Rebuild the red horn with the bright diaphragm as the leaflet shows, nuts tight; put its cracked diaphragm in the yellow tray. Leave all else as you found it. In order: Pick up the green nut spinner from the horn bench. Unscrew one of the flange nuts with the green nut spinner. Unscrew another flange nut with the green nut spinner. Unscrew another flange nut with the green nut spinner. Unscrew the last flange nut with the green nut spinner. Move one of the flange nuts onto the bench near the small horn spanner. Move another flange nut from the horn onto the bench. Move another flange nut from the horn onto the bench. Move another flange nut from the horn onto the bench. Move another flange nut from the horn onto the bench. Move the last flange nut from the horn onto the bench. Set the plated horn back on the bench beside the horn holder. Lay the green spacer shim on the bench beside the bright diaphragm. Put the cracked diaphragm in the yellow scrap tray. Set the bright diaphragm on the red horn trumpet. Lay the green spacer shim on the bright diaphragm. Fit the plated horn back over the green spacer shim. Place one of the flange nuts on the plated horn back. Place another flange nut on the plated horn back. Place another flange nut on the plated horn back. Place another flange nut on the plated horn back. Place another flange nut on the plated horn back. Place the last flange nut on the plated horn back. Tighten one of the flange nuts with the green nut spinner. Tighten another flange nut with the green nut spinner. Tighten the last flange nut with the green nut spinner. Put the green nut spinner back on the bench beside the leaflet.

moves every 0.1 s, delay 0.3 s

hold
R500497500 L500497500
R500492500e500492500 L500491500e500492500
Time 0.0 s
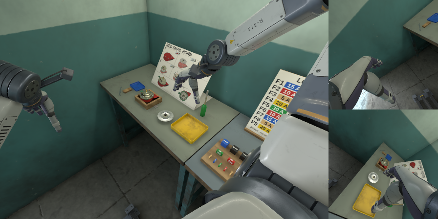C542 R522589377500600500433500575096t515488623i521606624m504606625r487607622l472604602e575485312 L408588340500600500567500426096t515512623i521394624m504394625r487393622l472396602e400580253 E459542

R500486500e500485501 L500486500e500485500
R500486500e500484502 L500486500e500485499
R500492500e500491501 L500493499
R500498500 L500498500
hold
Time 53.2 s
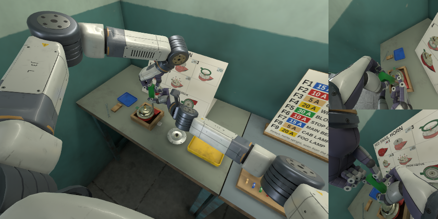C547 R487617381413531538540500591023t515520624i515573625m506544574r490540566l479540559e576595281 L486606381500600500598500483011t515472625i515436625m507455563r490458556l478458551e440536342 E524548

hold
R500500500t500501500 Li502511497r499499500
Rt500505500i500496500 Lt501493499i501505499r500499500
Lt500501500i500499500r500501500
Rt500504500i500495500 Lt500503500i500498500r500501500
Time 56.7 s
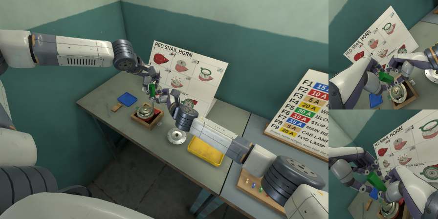C547 R487617381413531538540500591011t515529624i516565625m507545562r490542556l478542551e576595281 L486607381499600500435499424024t515480625i515426626m506457574r490460566l478461560e400535325 E524548

L500500500500538500500
L501500499500542500500
L501500499500546500500
L500500500500550500500e534509521
L500500500500554500500
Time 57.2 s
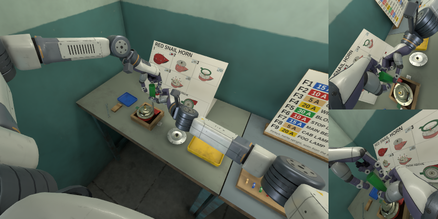C547 R487617381413531539541500591011t515529624i516565625m507545562r490542556l478542551e576595281 L486606381500600500403500477024t515480625i515426626m506457574r490460566l478461560e401541327 E524548

L501500500500556500500
Rt502512497r500501500 L500501499500556500500e552505520
L500500500500555500500
L499499500500555501500e554498513
L499500500500555502500
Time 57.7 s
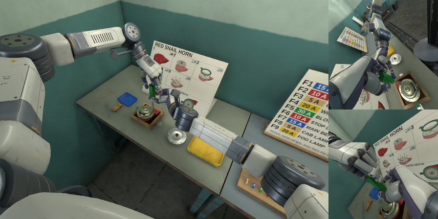C548 R487617381413531539541500591011t515529624i516565625m507545562r490542556l478542551e576595281 L486606381500600500422500562024t515480625i515426626m506457574r490460566l478461560e419547337 E524548

L499499501501556501500
L500500501501556501500e532492502
L499500500501542501500
L499499501501520502500
hold
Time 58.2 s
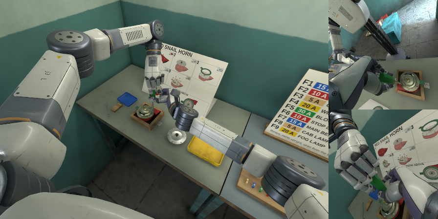C548 R487617381413531539541500591011t516529624i516565625m507545562r490543556l478542551e576595281 L486606380501600499507501600024t515480625i515426626m506457574r490460566l478461560e443547343 E524548

L499500501
hold
Rt502508498i501491497 L500500500500500500500t500494500i500506500
Rt500502499i500497499
Rt500499500i500501500 Lt500494500i500506500
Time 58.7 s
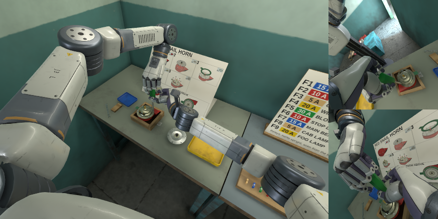C548 R487617381413531539541500591011t515529624i516565625m507545562r490543556l478542551e576595281 L486606381500600500544500590024t515480625i515426626m506457574r490460566l478461560e448545343 E524548

Rt500497500i500504500 Lt500494500i500506500
Rt500495500i500506500m500500501 Lt500494500i500506500
Rt500494500i500507500m500499505r500500503l500499501 Lt500500499i500506500
Ri500504500m500499506r500499504l501498505 Lt500496499i500505499
Rm500500506r500496505l500498504 Lt500490497i501509497m500500498r500500498l501500498
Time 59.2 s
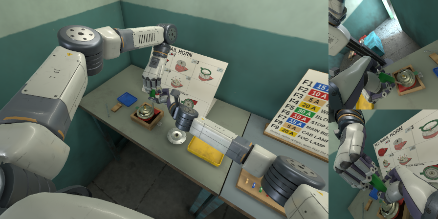C548 R487617381413531538540500591014t515526624i516566625m507545562r490543556l478542551e576595281 L486606381500600500544500590014t515474625i515433626m506457574r490460566l478461560e448545343 E524548

Rm499500506r500498506l501498506 Lt501484496i502512496m500500497r500500497
Rm499500505r500500504 Li502512496m500500497l501499497
Rm500499504r500501503l501500504 Lt502485496i502513496m500500497r500500497
Rm500500502r500500502l500500502 Lm500500497r500500497l501500498
Rm500500501 Lm500500497r500500497l500500498
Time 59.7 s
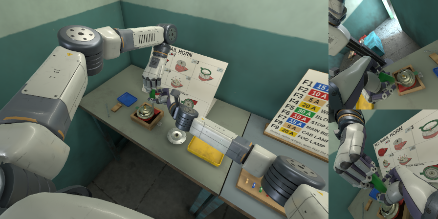C548 R487617381413531538540500591023t515521624i515573625m506544570r490540562l478539556e576595281 L486606381500600500544500590011t515472624i515436626m506456573r490460564l479461558e448545343 E524548

Lm500500497r500500497l500500498
L500500500500498500500
L500500500500490500500t501486496m500500497r500499497l500499498
L500500499500478500500
L501500499501463500500m500500497l500499498
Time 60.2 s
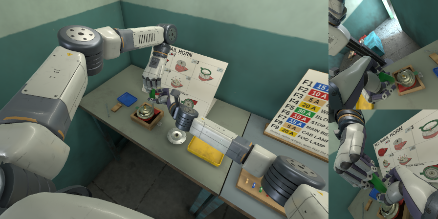C548 R487617381413531538540500591023t515520624i516573625m506544574r490540566l478539559e576595281 L486606381500600500544500590011t515472624i515436625m506456568r490460560l479460555e448545343 E524548

L501500500501452500500e473502498
L500500500500447499500m500499498r499499499l500499499
L500500500500445499500
L501500500500445499500e449499488
L501500500500445499500r500498499l500500499
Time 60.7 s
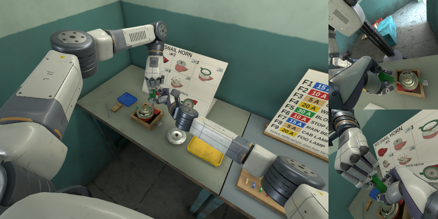C548 R487617381413531538540500591023t515520624i516573625m506544574r490540566l478539559e576595281 L486606380500600500506500600011t515472624i515436625m507456564r490459557l478459552e442547343 E524548

L501500501500444499500
L500500501500444499500e449494477
L500500501501446500500
R500500501 L500500501501448500500e464488478
L501500501501454499500e475483482
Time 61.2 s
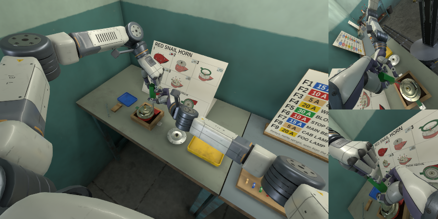C548 R487617381413531538540500591023t515520624i516573625m506544574r490540566l478539559e576595281 L487606381499600500415500553011t515472624i515436626m507455563r490457556l478458551e417546336 E524548

L500500501501458499500
L500500501500461499500
L500500500500464499500
L500500500500465500500e497495497
L500500500500465500500e498508500
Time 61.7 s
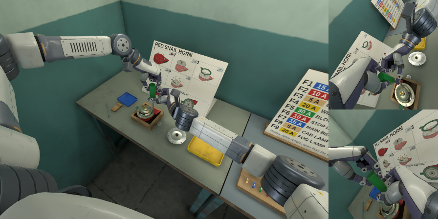C547 R487617381413531538540500591023t515520624i516573625m506544574r490540566l478539559e576595281 L487606382499600500405499469011t515472624i515436626m507455563r490457556l478458551e401539327 E524548

L499500502500461500500e502514504
L498500502500456500500
L499500502501452500500
R500500500 L499500501501448500500e529494518
L499500501500445500500
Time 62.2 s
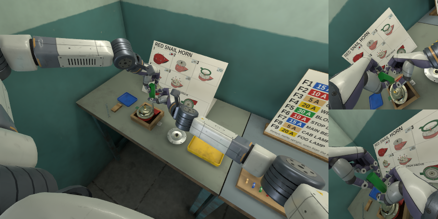C547 R487617381413531538540500591023t515520624i516573625m506544574r490540566l478539559e576595281 L486607382500600499442499418011t515472624i515436626m507455563r490457556l478458551e400539326 E524548

L499500501500445501500e544493522
L499500500500445501500
L499500499500445501500e547499518
L499500499499444501500
L499500498499444501500t503486497e544503512
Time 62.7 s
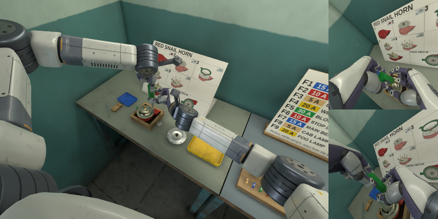C548 R487617381413531539541500591023t515520624i516573625m506544574r490540566l478539559e576595281 L486606382501600500529500404011t515471624i515436626m507455563r490457556l478458551e414538335 E524548

L499500498499445501500e542495508
L500500498499444501500e542489505
L500500498500456500500e531488502
L500500499500477500500
hold
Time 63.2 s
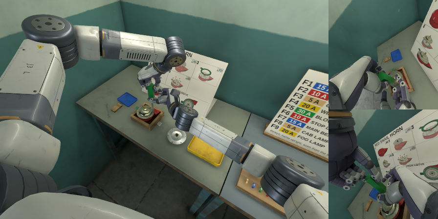C548 R487617381413531539541500591023t515520624i516573625m506544574r490540566l478539559e576595281 L485607381500600500596500471011t515472625i515436626m507455563r490457556l478458551e436538342 E524548

L499500500
hold
Rt500504500i499496500 Lt501489497i502510497
Lt500496499i500503499
Rt500504500i500496500 Lt500501500i500499500
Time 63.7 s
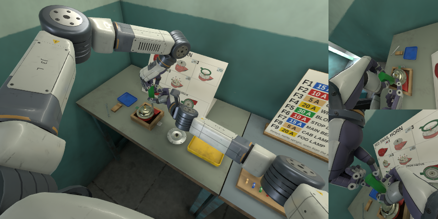C548 R487617381413531538540500591023t515520624i516573625m506544574r490540566l478539559e576595281 L485606381500600500599500511011t516472625i515436626m507455563r490457556l478458551e444535342 E524548

Rt500503500i500495500 Lt500504500i500497500
Rt500503500i500495500 Lt500505500i500496500
Rt500498500i500495500 Lt500509500i500491500m500501505r500502504l501501504
Ri500495500 Lt500506500i500494500m500502507r500501503l500501503
Ri500495500 Lm500502508r500502507l501502505
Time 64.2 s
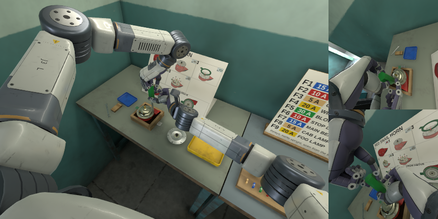C548 R487617381413531538540500591016t515524624i515568625m506544574r490540566l478539559e576595281 L485606381500600500599500510014t516473625i515434626m507455563r490457556l478458551e444535342 E524548

Ri500495500 Lm500500506r500501504l500501503
Ri501494500 Lr500500504
Rt500503500i500497499 Lt500499500m500499502r500500502l500500502
Rt501509499i501494498m500500499r500500499l501500499 Lr500500502
Rt501515497i501491496m500500497r500500497l501500497 Lr500500502
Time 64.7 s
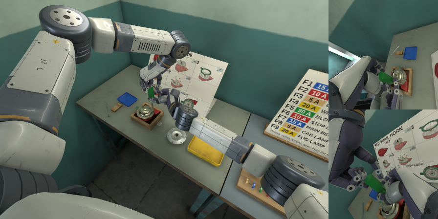C548 R487617381413531538540500591015t515522624i515562626m506544574r490540566l478539559e576595281 L485606381500600500599500510024t516481625i515426626m507457572r490459562l478460556e444535342 E524548

Rt501515497i502489496 Lm500500501r500500502l501500502
Rt501515497i502487496m500500497r500500497l501500497 Lr500501501
Rt501514497m500500497r500500497l501501497 Lr500501501
Rm500500497 L500500500500501500500
Rm500500497r500500497l500500498 L501500500500509500500
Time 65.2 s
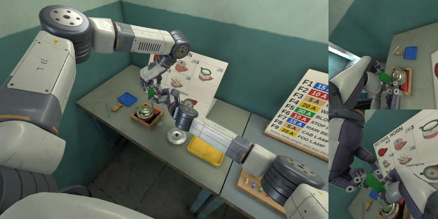C548 R487617381413531538540500591013t515524624i516560625m506544572r490540563l479539557e576595281 L485606381500600500599500510024t516480625i515426626m507456574r490459565l478461558e444535342 E524548

Rm500500497l500500498 L501500500500521500500
Rm500500497r500501497l500500498 L500500500500536500500e483488496
R500500499 L500500500500547500500
Rm500500497l500501499 L500499500500554500500
Rr499501499 L501500500500554500500e462492490
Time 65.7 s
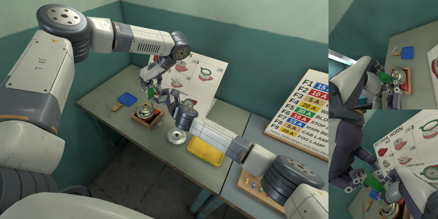C548 R487617381413531538540500591013t515524624i515560626m506544567r490540559l479539553e576595281 L485606381500600500600500496024t516480625i515426626m507456574r490460566l479461559e443534342 E524548

R500500500 L501500500500555500500
L502500500500555500500
Rm500501499r500501499l500501499 L501500499500555499500
L501500500500554499500
L500500500500554499500
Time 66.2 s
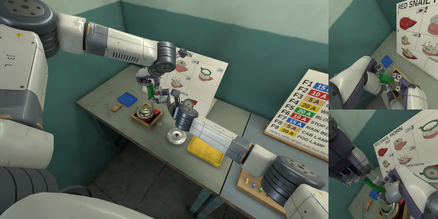C548 R487617381413531538540500591013t515524624i515560626m506544564r490542557l479541552e576595281 L486607381500600500558500419024t516480625i515426626m507456574r490460566l479461559e426529337 E524548

L500500500500552500500
L500500500500546500500
L500500501500540499500
L500501501499536499500
L499501501499535499500
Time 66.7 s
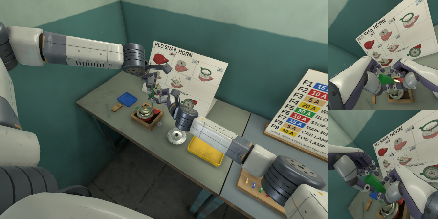C548 R487617381413531538540500591013t515524624i515560626m506545563r490543556l478542551e576595281 L487607381499600500466499406024t516480625i515426626m507456574r490460566l479461559e404534328 E524548

L499500501500534500500
L500499501501535500500t499500500
L500500500500537500500
L501500500500540499500
L501500500500543499500
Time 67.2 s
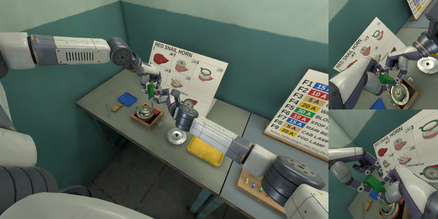C548 R487617381413531539541500591013t515524624i515560626m506545563r490543556l478542551e576595281 L486607381500600500416499446024t516480625i515426626m507456574r490460566l479461559e399537325 E524548

L500500500500548500500e529509519
L500500499500552500500
L501499499500556500500
L501500500500556500500e552504522
L500500500500555501500
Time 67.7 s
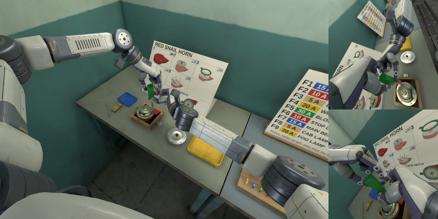C548 R487617381413531539541500591013t515524624i515560626m506545563r490543556l478542551e576595281 L486607381500600500401500515024t515480625i515426626m507456574r490460566l479461559e407544331 E524548

L499500500500555501500
L499501500500556501500e552501511
L499500500501555501500
L499500500501555502500e538493504
L499500500501552502500
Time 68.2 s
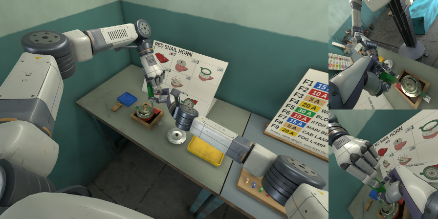C548 R487616381413531539541500591013t515524624i515560626m506545563r490543556l478542551e576595281 L486606381501600500458501591024t515480625i515426626m507456574r490460566l479461559e432547341 E524548

L499499501501535502500
hold
hold
hold
hold
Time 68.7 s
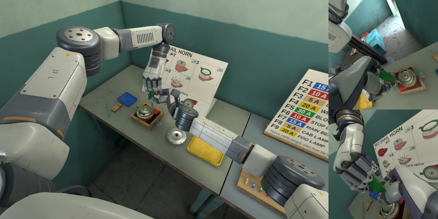C547 R487617381413531539541500591013t515524624i515560626m506545563r490543556l478542551e576595281 L486606380501600500542500591024t515480625i515426626m507456574r490460566l479461559e447545344 E524548

Rt501507499i501493498 Lt500494500i500506500
Rt501500500i500499500
Rt500498500i500502500 Lt500494500i500506500
Rt500496500i500504500 Lt500495500i500506500
Rt500492500i500513499m500500502r500499502l500499501 Lt500495500i500501500
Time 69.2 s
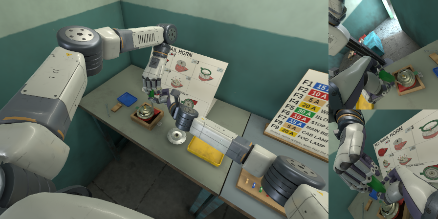C548 R487617381413531538540500591013t515524624i515560626m506545563r490543556l478542551e576595281 L486606381500600500544500590022t515479625i515427626m507456574r490460566l479461559e448545343 E524548

Rt500495500i500513499m500498506r500497503l501497503 Lt500495500
Rt500501500i500508499m500499504r500498506l501498505 Lt500497499i500505499
Ri500501500m500500506r500499504 Lt501494498i501512497m500500498r500500498l500500499
Rm500500506r500500503l500500502 Lt501490497i502517496m500500497r500500497l500500497
Rr500500502l500500502 Lt501487496m500500497r500500497
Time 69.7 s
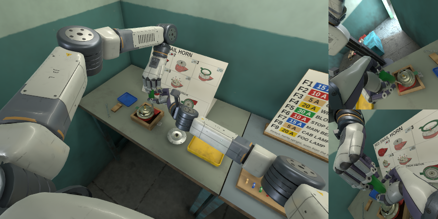C548 R487617381413531538540500591026t515517624i515572625m506545565r490541558l478540552e576595281 L486606381500600500544500590012t515471625i515432626m507456574r490460566l479461559e448545343 E524548

Rm500500503r500500502 Lt501486496m500500497r500500497l501500497
Rr500500502 Lm500500497r500500497
Rm500500501r500500502l500500502 Lm500500497r500500497l501499498
Rr500500502 Lm500500497r500500497l500500498
Rr500500502 L501500501500495500500
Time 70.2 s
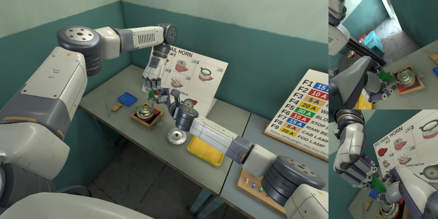C548 R487617381413531538540500591023t515521624i515573625m506544573r490540563l478539557e576595281 L486606381500600500543500590011t515472624i515436626m507456571r490460563l479460556e448545343 E524548

Rl501500501 L501500501500486500500m500500497r500499497l500500498
L501500502500472500500
L500500502500458500500m500500497l500499498e481504498
L499500503500449499500
L498500502500446499500m500499498r499499499l500499499e459500494
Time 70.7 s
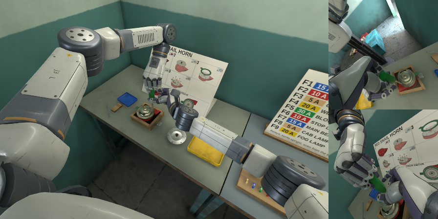C547 R487617381413531538540500591023t515521625i515573625m506544574r490540566l478539559e576595281 L486606381500600500536500593011t515472624i515436626m507456567r490460559l479460553e448546344 E524548

L498500502500445500500
L499500501501445500500
Re501500500 L499500501501444500500r500498499e443496482
L498500500501444499500
L498500500501446499500e450492476
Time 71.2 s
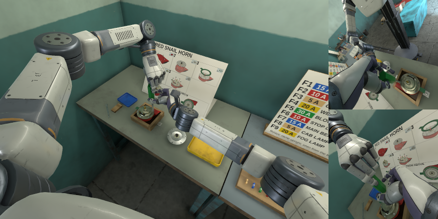C548 R487618381413531538540500591023t515521625i515573625m506544574r490540566l479539559e576596281 L486607382499600500452500588011t515472624i515436626m507455563r490459557l478459551e432548342 E524548

L498500499501447499500
L498500499501450499500e466486478
L499500498501456499500
L499500498501461500500e485482487
L499500498500464500500
